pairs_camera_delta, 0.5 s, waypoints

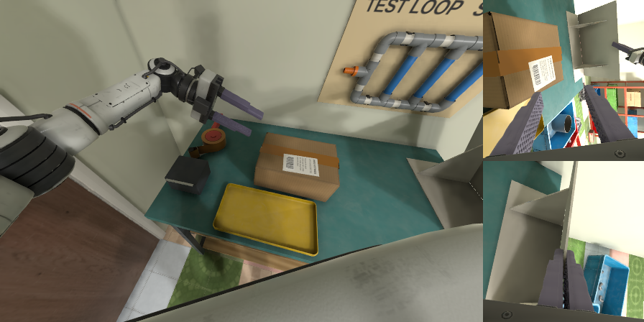R 723 2 376, 53 26 81, 85 -15 -51, 3. L 31 -106 456, 89 42 20, 41 -51 -76, 60. Base. Head -14 50. Camera 1338, 0 -64 -77

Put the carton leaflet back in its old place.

R: position x=+0 y=-9 z=-11 grip=-3 | L: position x=+0 y=+0 z=+0 | base forward=+0 left=+0 turn_left=+0.0
